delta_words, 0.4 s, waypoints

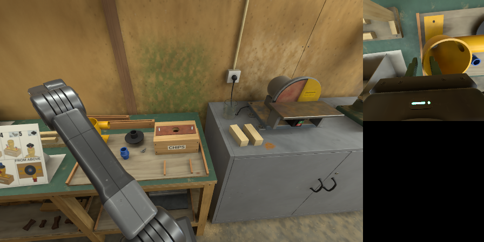R -557 543 660, 0 100 0, 100 0 9, 32. Base. Camera 729, 0 61 80, 100 0 0

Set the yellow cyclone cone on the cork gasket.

R left 1 down 12 tipaway 0 close 32 B500500500
